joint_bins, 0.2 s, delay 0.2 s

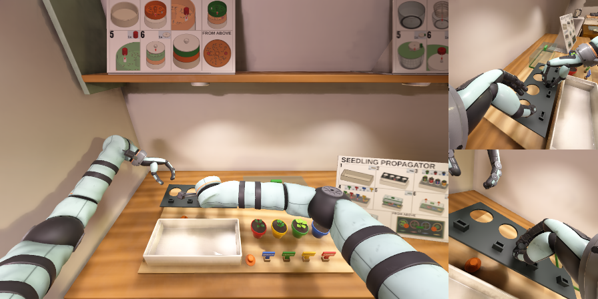R joints 81 20 -76 86 57 -80 124, 543 102 130, 12 32 -94, 99 -7 11, 9, tips 12 27 104, 17 48 106, 4 48 105. L joints 59 38 -10 55 127 -119 30, 567 227 200, -48 -45 -76, -76 64 10, 32, tips 12 -17 104, 18 -61 105, 4 -62 105. Torso joints 303. Base. Camera 123 2 597, 86 0 -51, 0 -100 0

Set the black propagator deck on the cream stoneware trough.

123 128 125 159 133 95 160 0 128 128 128 128 128 128 128 128 128 128 128 128 128 128 128 127 102 128 128 128 128 128 128 128 128 128 129 128 128 128
